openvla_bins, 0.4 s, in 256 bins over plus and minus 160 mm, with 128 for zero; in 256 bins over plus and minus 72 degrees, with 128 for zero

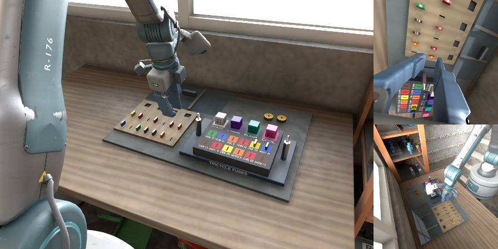R -34 -54 840, 14 68 72, 43 -70 57, 23. Base. Camera 559, -4 -80 -60

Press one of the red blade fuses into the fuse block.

121 146 154 128 128 128 66 128 128 128
